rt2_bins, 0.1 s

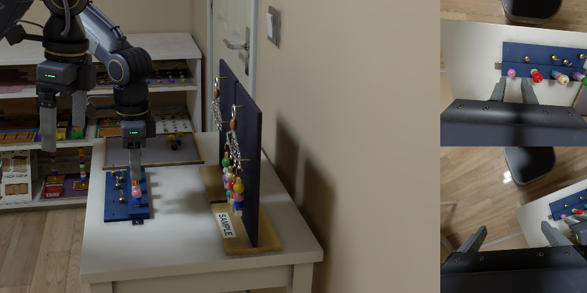R 376 -312 268, -11 2 -99, 30 95 -2, 110. L 487 -111 96, 0 0 -100, 0 100 0, 30. Base. Camera 486 -1196 594, 15 91 -38, 99 -16 0

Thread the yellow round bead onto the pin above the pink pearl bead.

0 128 128 128 128 128 128 0 132 143 129 128 128 126 179 128 128 128
